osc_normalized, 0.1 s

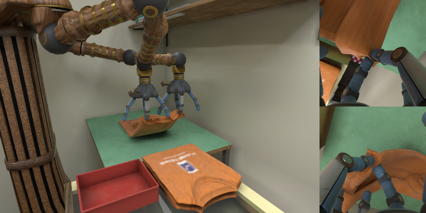R 456 -247 1031, 0 0 -100, 27 96 0, 2, tips 0 -9 177, 116 0 177, 0 12 178, -116 0 177. L 658 -244 1032, 1 1 -100, 27 96 1, 2, tips 0 10 178, 116 0 177, -1 -12 177, -116 0 177. Base. Camera 88 -1196 1377, 41 87 -28, 90 -43 -3

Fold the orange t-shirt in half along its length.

[0.003, -0.027, 0.067, 0.000, 0.000, 0.000, 1.00, 0.000, 0.000, 0.000, 0.000, 0.000, 0.000, 0.000, 0.000, 0.000, 0.000, 0.000, 0.000, -0.001, -0.033, 0.069, 0.000, 0.000, 0.000, 1.00, 0.000, 0.000, 0.000, 0.000, 0.000, 0.000, 0.000, 0.000, 0.000, 0.000, 0.000, 0.000, 0.000, 0.000, 0.000]
